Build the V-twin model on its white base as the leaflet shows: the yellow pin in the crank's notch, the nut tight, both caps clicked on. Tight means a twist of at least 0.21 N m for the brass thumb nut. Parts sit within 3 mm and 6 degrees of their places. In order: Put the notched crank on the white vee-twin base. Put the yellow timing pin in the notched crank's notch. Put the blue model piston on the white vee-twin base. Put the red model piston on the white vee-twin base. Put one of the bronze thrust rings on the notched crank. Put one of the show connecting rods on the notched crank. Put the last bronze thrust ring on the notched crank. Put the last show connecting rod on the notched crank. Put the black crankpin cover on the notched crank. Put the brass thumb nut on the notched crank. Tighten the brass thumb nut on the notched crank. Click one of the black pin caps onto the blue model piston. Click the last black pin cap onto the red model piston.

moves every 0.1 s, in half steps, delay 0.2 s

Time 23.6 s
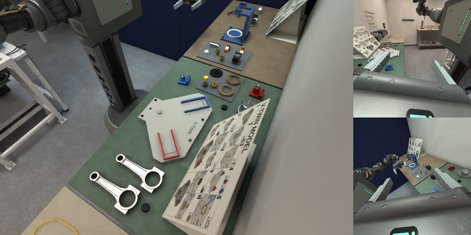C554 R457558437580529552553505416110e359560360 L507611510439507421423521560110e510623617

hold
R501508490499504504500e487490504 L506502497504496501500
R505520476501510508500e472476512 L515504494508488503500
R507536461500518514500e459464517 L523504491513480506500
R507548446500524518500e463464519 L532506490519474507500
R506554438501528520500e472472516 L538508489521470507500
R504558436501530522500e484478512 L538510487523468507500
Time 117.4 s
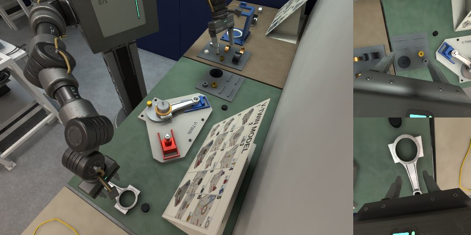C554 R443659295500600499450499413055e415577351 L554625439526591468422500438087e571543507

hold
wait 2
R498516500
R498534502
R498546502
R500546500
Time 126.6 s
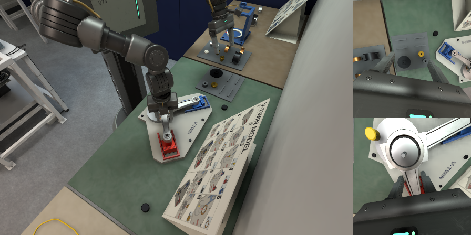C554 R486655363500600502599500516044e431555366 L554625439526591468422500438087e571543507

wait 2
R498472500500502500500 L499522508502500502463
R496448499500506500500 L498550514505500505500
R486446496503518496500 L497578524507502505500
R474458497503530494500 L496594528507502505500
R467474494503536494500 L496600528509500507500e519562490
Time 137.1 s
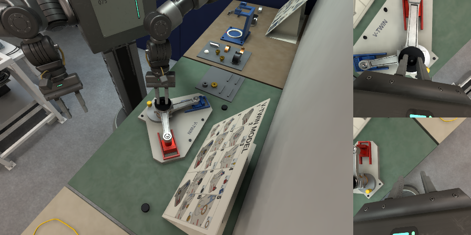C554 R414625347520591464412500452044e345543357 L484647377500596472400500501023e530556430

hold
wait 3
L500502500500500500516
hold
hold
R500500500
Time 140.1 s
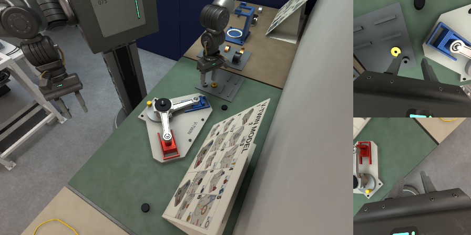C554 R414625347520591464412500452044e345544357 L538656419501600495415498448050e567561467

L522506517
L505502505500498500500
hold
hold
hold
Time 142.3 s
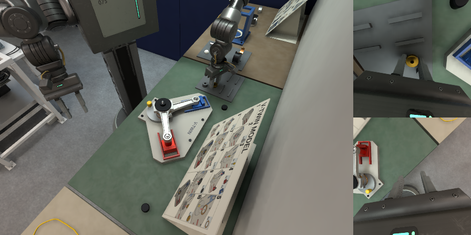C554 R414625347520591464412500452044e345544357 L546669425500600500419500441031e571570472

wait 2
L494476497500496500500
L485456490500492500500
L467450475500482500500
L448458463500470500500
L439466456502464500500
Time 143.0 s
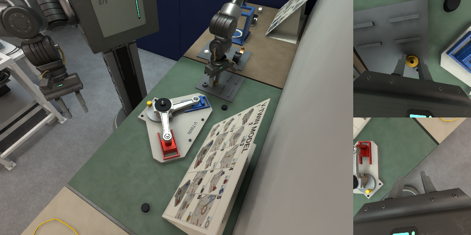C554 R414625347519591464412500452044e345543357 L544664423500600500422500438031e570567471

L437472455502464500500
L437474455500464500500
L437474455498464500500
L437474455500464500500e451476445
L437474455500464500500e443462446
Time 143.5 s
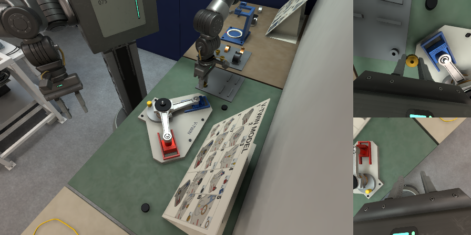C554 R414625347519591464412500452044e345543357 L528655411501600500446500416031e562563458

L438472453500462500500e446466452
L438472453500462502500e447482455
L438472453500462502500
L437474455498464500500
L437474455498464500500e437476459
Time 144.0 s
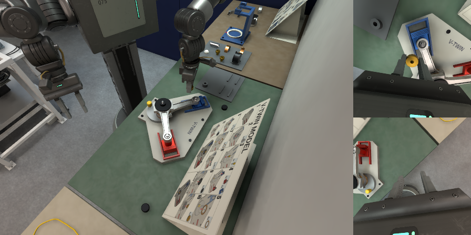C554 R414625347520591464412500452044e345543357 L512648399500600500477500403031e549557444

L437472455500464500500e432470463
L437472455500464500500e436482465
L437474455500464500500e434490465
L437476455500464500500e428482468
L443480458498466500500e431484473
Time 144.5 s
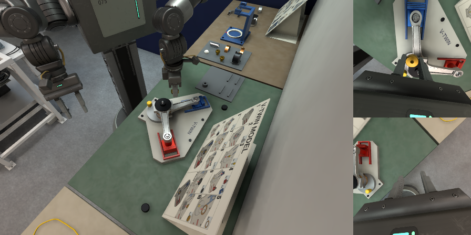C554 R414625347520591464412500452044e345544357 L495641387500600500511500401031e533552434

L458500468498474500500e451502477
L474520480500484502500e472518482
L489522492500492502500
hold
hold
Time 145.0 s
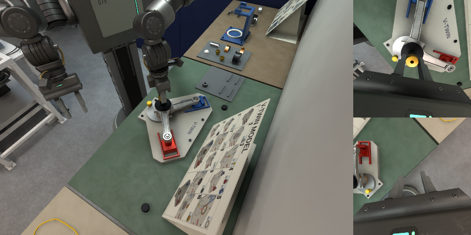C554 R414625347520591464412500452044e345543357 L484641378500600500533500406031e518551426

hold
hold
hold
hold
hold
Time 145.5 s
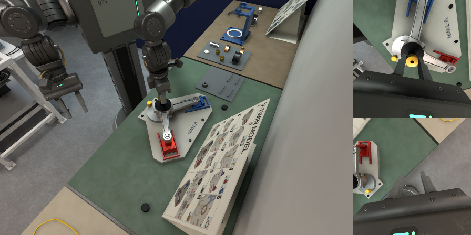C554 R414625347520591464412500452044e345544358 L484642378500600500534500406031e518552426

hold
L500506500
L500512500
L502516500
L502514502
L500508502
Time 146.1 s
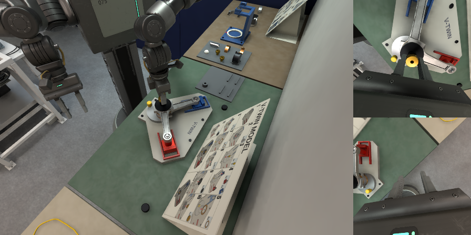C554 R414625347520591464412500452044e345544358 L484643378500600500534500406031e518553426

hold
hold
L500502500500542500500
L500502500500586500500
L500502500500606500500
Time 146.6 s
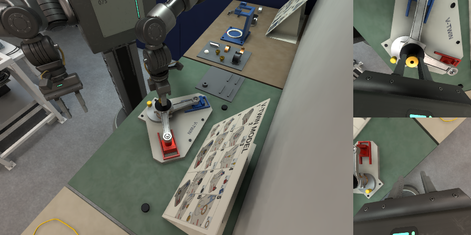C554 R414625347520591464412500452044e345544358 L484645378500600500534500406030e518554426

L500502500500606500500e481472504
L500502502500604500500
L500502502500606498500
L500502502500606498500
L502502502500604500500
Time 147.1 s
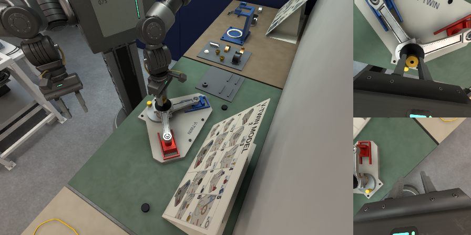C554 R414625347520591464412500452044e345544357 L484645378500600500450500414030e515548426

L502502502500604500500e492492501
L502502502500604500500e500504498
L502502502500604500500e500504498
L502502502500604500500e498502498
L502502502500604498500e500502498
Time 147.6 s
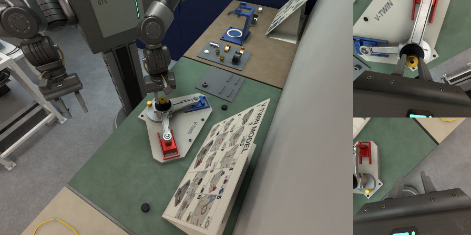C554 R414625347520591464412500452044e345544358 L484645378500600500400500492030e512545427

L502502502500606498500
L502502502500606500500e500500500
L504502503500606500500e502502500
L504502503500604500500e502504498
L504502503500604498500e502504498
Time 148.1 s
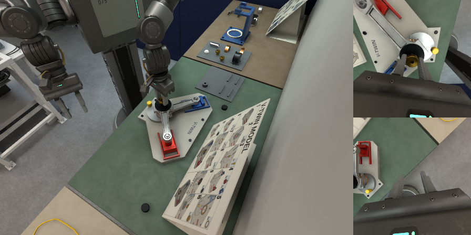C554 R414625347520591464412500452044e345544357 L484645378500600500444500583030e512544427

L504502501500604500500
L504502501500606500500e500502500
L504502501500604498500
L504502501500598498500
L504502501500562500500
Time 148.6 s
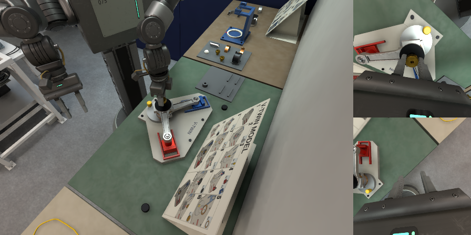C554 R414625347520591464412500452044e345544357 L484645378500600500527500596030e512544427

hold
hold
L502502500500500500500
hold
hold
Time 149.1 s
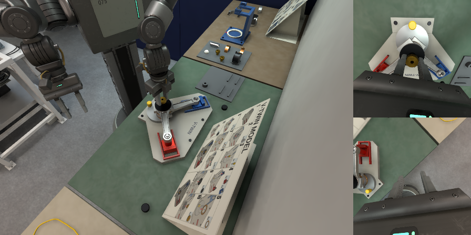C554 R414625347520591464412500452044e345544358 L484645378500600500567500574030e510542428

L502502500500498498514
L502502500500498500513
hold
L502502498
L502500498500476498500
L500500500500434498500
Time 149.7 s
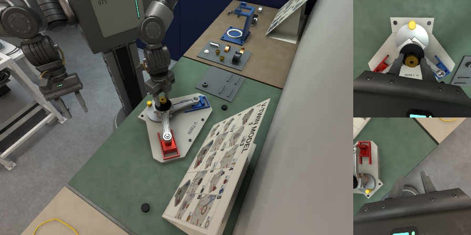C554 R414625347520591464412500452044e345544358 L484645378500600500567500574043e510543428

L500498500500402500500
L500498500500394500500
L500500500500392500500
L500500500498392500500
L500500502498392500500
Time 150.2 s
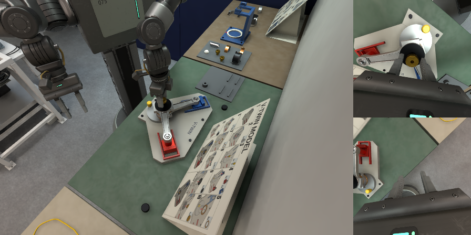C554 R414625347520591464412500452044e345544358 L484645378500600500503500600043e514548426

L500500502500392500500
L502500500500390500500
L502500500500392500500
L500500500500392500500e506516497
L500500500500392500500e500506498
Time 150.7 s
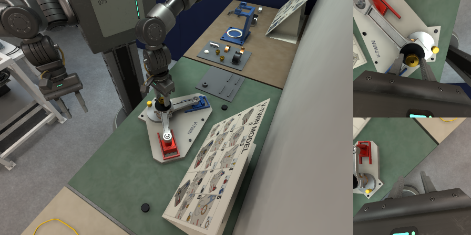C554 R414625347520591464412500452044e345544358 L484645378500600500424500565043e518554426

L500500502500392500500e498498500
L500500502500392500500
L500498500500392500500e498498500
L500500500500392500500e496496499
L500498500500392500500e498492502
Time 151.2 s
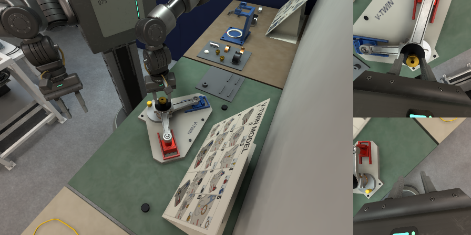C554 R414625347520591464412500452044e345544358 L484645378500600500404500472043e519556425

L500500502500392500500
L500500500500392500500e500500500
L500500500500392500500
L500498500500392500500e496496499
L500500502500392500500e498494502
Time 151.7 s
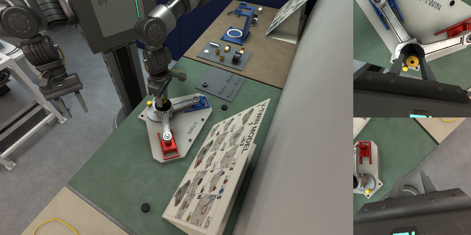C554 R414625347520591464412500452044e345544357 L484645378500600500471500404043e519556425

L500498502500392500500e498492502
L500500502500392500500e502502500
L500500500500392500500e500500500
L500500500500390500500e498498500
L500500500500390500500e500500500
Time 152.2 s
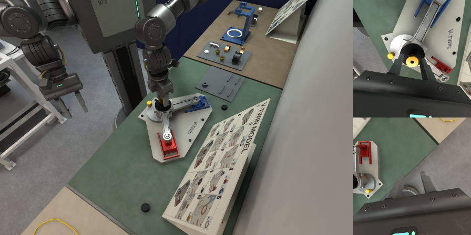C554 R414625347520591464412500452044e345543358 L484645378501600500564499423043e519555425

L500500500500392500500
L500500500500416500500
L500500500500458500500
hold
hold
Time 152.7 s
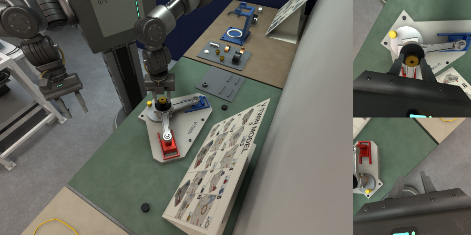C554 R414625347520591464412500452044e345543357 L484645378501600500600499506043e519558425

L500498502500500500460
L500498502500500500460
L500500500500500500460
hold
L502500500500500500468
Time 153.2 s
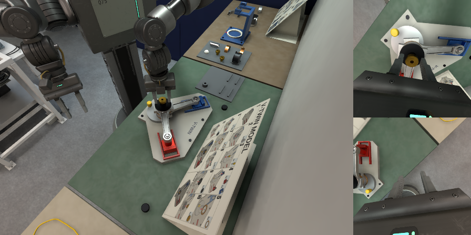C554 R414625347520591464412500452044e345543357 L484645378501600500599499511043e519558425

hold
L502500500500524500500
L502500500500568500500
L500500500500600500500e489474505
L500500500500610500500
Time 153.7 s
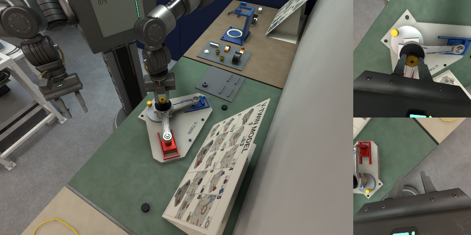C554 R414625347520591464412500452044e345543357 L484645378501600500600499505031e519558425

L500500500500612500500
L500500500500612500500e485472504
L500500500500610500500
L500500500502612500500
L500500500502612500500e479472505
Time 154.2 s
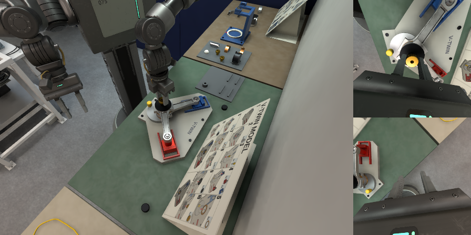C554 R414625347520591464412500452044e345544358 L484645378501600500561499420031e516551426

L500500500500614500500
L500500502500612500500e488484502
L500500502500612500500e496496499
L500500502500612500500e498498500
L500500502500612500500e496502497
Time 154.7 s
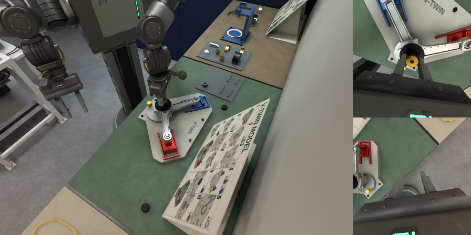C554 R414625347520591464412500452044e345544358 L484645378500600500463500407031e512545427

L500500502500612500500e496498499
L500500502500612500500e498500500
L500500502500612498500e502506498
L502500502500610500500
L502500502500610500500e496500497
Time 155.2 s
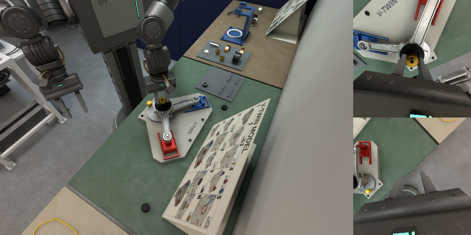C554 R414625347520591464412500452044e345544358 L484645378500600500400500493031e512545427

L502500502500612498500e502506498
L502500502500614500500
L502500502500612500500e498498500
L502500502500610498500e500502498
L502500502500612498500e500502498
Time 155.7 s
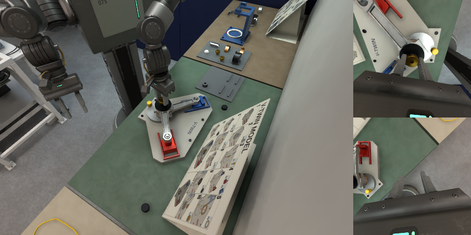C554 R414625347520591464412500452044e345544358 L484645378500600500434500575031e512544427

L502500502500612500500e500502500
L502500500500610500500
L502500500500610500500
L502500500500614500500
L502500500500588500500
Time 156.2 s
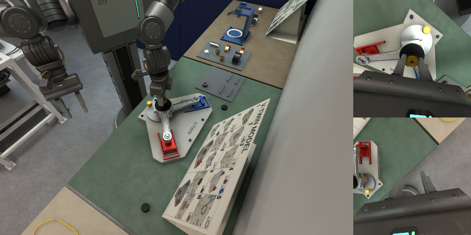C554 R414625347520591464412500452044e345544358 L484645378500600500529500596031e511544427

L502500500500542500500
L502500500500512500500
hold
hold
L502500500500500500514
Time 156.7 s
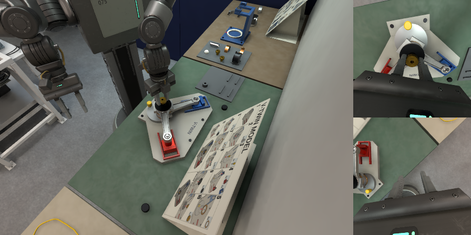C554 R414625347520591464412500452044e345544358 L484645378500600500578500562031e508541428

L502500500500500500512
hold
hold
L498500500500476500500
L498500500500432500500
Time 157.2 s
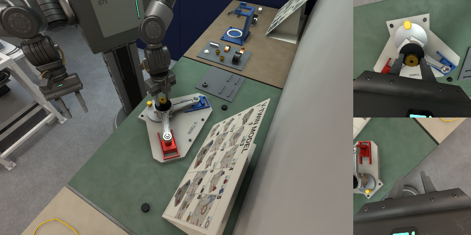C554 R414625347520591464412500452044e345544358 L485645378500600500579500562043e508541428

L500500500500400500500
L502500500500390500500
L502500500500390500500
L500500502500390500500
L500500500500388498500
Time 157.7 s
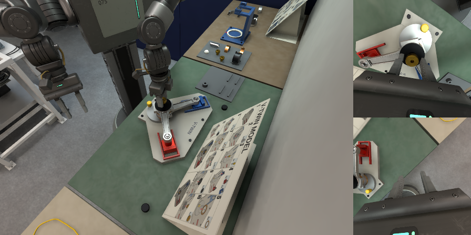C554 R414625347520591464412500452044e345544358 L484645378500600500518500598043e512544427

L500500500500388500500
L500500500500390500500
L500500500500390500500
L500500500500390500500
L500500500500390498500
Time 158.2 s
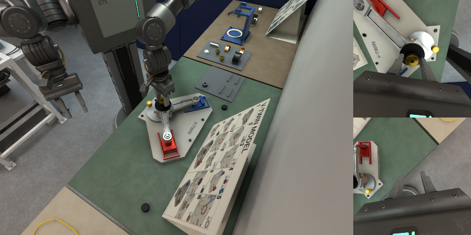C554 R414625347520591464412500452044e345544358 L484645378500600500425500567043e517552426

L500500502500390498500e500506498
L500500502500390500500
L500498500498390500500e500496500
L500500500500388500500e500494502
L500500500500388500500e496496499
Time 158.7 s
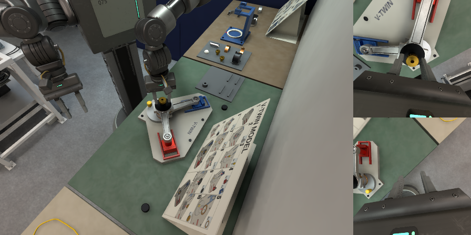C554 R414625347520591464412500452044e345544358 L484645378500600500404500473043e519556425

L500502502500388500500e500502500
L500500500500388500500e500500500
L500498500500388500500e498496500
L500500500500390500500e502502500
L500500502500390500500e500500500
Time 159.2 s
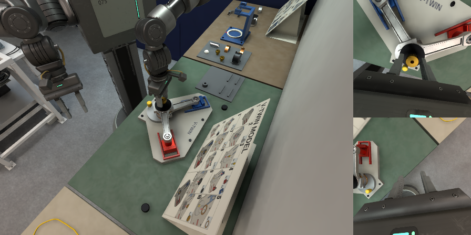C554 R414625347520591464412500452044e345544358 L484645378500600500473500404043e519556425

L500500502500390500500e500502500
L500498500500390500500e496496499
L500500500500390500500e500502500
L500500500500388500500e500500500
L500502500500388500500e500500500
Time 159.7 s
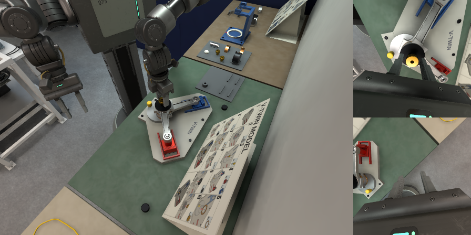C554 R414625347520591464412500452044e345544358 L484645378500600500567500426043e519556425

L500500500500388500500e500498500
L500500502500414500500
L500500502500458500500
hold
L500498500
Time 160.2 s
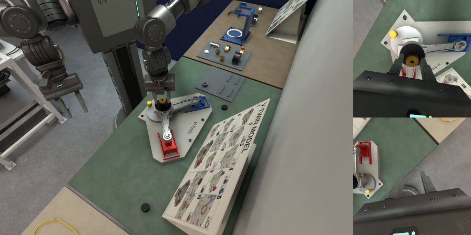C554 R414625347520591464412500452044e345543357 L484645378501600500600499506043e519556425

L500498500500500500460
L500498500500500500460
L500500500500500500460
L500500500500500500468
hold
hold
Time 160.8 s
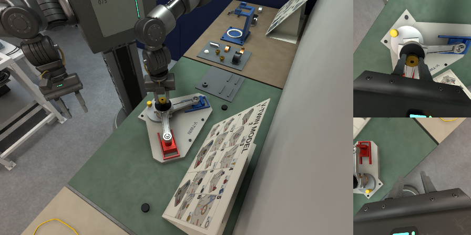C554 R414625347520591464412500452044e345543357 L484645378501600500600499507031e519557425

L500500500500524500500
L500500500500568500500
L500500500500600500500e489474505
L500500500500610500500
L500500500500612500500
L500500500500612500500e483472506
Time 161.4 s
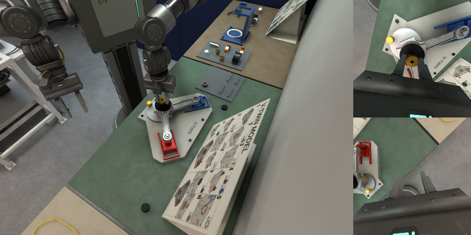C554 R414625347520591464412500452044e345543357 L484645378501600500590499457031e517552426

L500500500500612500500
L500500500500614500500
L500500500500612500500
L500500500500610500500
L500500502500610500500e490492499
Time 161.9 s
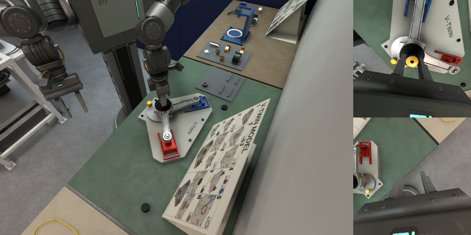C554 R414625347520591464412500452044e345544358 L484645378500600500509500400031e513546427

L500500502500612500500e498500498
L500500502500612500500e502504498
L500500502500612498500e498504498
L500500502500612498500
L500500502500612500500e498500500
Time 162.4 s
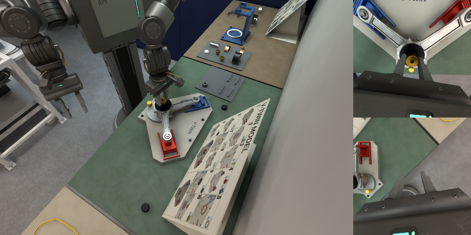C554 R414625347520591464412500452044e345544357 L484645378500600500427500432031e512545427

L500500502502610500500e502506498
L502500502502610498500e498504498
L502500502500612500500e498502498
L502500502500612500500e498498500
L502500500500610500500e498498500
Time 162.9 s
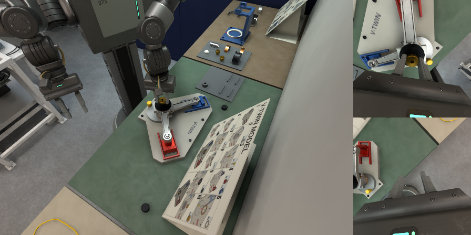C554 R414625347520591464412500452044e345544358 L484645378500600500404500527031e512545427

L502500500500610500500e502504498
L502500500500612500500
L502500500500612500500e500500500
L502500500500610500500e504506499
L502500500500612500500
